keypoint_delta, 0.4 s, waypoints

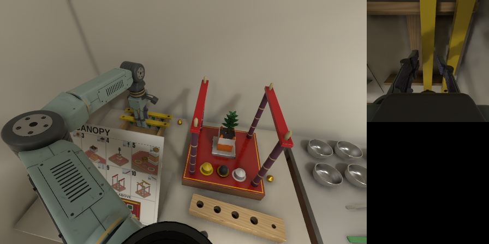R -189 526 557, 0 100 -1, 24 1 97, 43. Base. Head -14 44. Camera 1345, 0 70 72, 100 0 0

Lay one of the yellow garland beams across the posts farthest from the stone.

R498504500500499501500499501 B500500500
